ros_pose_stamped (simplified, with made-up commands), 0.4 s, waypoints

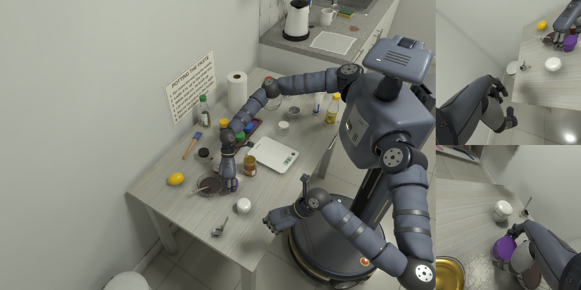R 597 -38 802, 0 0 -100, 14 99 0, 49, tips 16 13 124, 24 78 125, 5 78 125, -10 43 56, -22 42 51. L 459 280 947, 0 0 -100, -100 9 0, 14, tips 17 -26 106, 18 -67 108, 7 -43 74, -10 -40 66, -21 -39 59. Base. Camera 644 790 1957, 0 -68 -73, -99 8 -7
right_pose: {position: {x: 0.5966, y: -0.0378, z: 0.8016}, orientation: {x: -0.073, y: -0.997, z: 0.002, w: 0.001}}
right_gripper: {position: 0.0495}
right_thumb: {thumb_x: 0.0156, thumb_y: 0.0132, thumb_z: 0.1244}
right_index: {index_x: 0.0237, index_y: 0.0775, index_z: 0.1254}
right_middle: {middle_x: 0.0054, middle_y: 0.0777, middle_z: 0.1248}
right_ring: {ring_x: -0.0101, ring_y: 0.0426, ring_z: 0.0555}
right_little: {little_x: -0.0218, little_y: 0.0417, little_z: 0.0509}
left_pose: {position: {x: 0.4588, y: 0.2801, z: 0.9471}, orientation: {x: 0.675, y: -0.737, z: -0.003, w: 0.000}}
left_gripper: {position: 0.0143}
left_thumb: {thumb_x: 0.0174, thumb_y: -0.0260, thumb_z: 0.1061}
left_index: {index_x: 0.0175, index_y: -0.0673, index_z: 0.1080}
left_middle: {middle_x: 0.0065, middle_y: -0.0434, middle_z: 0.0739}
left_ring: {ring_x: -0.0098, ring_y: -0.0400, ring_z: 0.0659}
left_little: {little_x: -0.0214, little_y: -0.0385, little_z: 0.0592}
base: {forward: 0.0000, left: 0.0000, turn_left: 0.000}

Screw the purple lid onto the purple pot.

right_pose: {position: {x: 0.5956, y: -0.0374, z: 0.7952}, orientation: {x: -0.331, y: -0.944, z: 0.001, w: 0.000}}
right_gripper: {position: 0.0346}
right_thumb: {thumb_x: 0.0178, thumb_y: 0.0491, thumb_z: 0.1155}
right_index: {index_x: 0.0222, index_y: 0.0609, index_z: 0.1222}
right_middle: {middle_x: 0.0054, middle_y: 0.0603, middle_z: 0.1193}
right_ring: {ring_x: -0.0103, ring_y: 0.0429, ring_z: 0.0552}
right_little: {little_x: -0.0210, little_y: 0.0408, little_z: 0.0516}
left_pose: {position: {x: 0.4588, y: 0.2798, z: 0.9471}, orientation: {x: 0.675, y: -0.737, z: -0.003, w: 0.000}}
left_gripper: {position: 0.0149}
left_thumb: {thumb_x: 0.0173, thumb_y: -0.0260, thumb_z: 0.1061}
left_middle: {middle_x: 0.0066, middle_y: -0.0434, middle_z: 0.0740}
left_ring: {ring_x: -0.0099, ring_y: -0.0399, ring_z: 0.0659}
left_little: {little_x: -0.0212, little_y: -0.0386, little_z: 0.0592}
base: {forward: -0.0001, left: 0.0000, turn_left: 0.000}
